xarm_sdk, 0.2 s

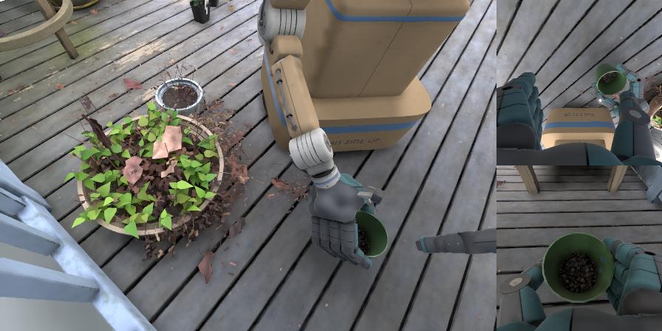R 584 -126 141, 58 50 -64, 65 -76 1, 93, tips 0 -64 180, 43 55 184, 14 55 184, -14 55 184, -43 55 184. L 648 -2 321, -20 0 -98, 0 -100 0, 156, tips 0 97 180, 43 -93 183, 14 -93 183, -14 -93 183, -43 -93 183. Camera 708 -452 729, -51 11 -85, 12 99 6
right.set_servo_cartesian([584.2, -125.9, 140.6, 179.4, -50.0, 41.2])
right.set_gripper_position(505)
right.move_thumb(0.0, -64.0, 180.3)
right.move_index(42.7, 54.7, 183.8)
right.move_middle(14.2, 54.7, 183.8)
right.move_ring(-14.2, 54.8, 183.8)
right.move_little(-42.7, 54.7, 183.8)
left.set_servo_cartesian([647.9, -2.3, 321.0, -179.9, 11.8, 0.1])
left.set_gripper_position(850)
left.move_thumb(0.0, 96.6, 180.2)
left.move_index(42.7, -93.4, 183.4)
left.move_middle(14.2, -93.4, 183.4)
left.move_ring(-14.2, -93.4, 183.4)
left.move_little(-42.7, -93.4, 183.4)

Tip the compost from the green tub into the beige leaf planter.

right.set_servo_cartesian([585.2, -154.6, 181.8, 180.2, -50.2, 33.0])
right.set_gripper_position(424)
right.move_thumb(0.0, -52.2, 180.3)
right.move_index(42.7, 50.2, 183.8)
right.move_middle(14.2, 50.2, 183.8)
right.move_ring(-14.2, 50.3, 183.8)
right.move_little(-42.7, 50.1, 183.8)
left.set_servo_cartesian([647.8, -2.3, 320.9, -179.9, 11.7, 0.1])
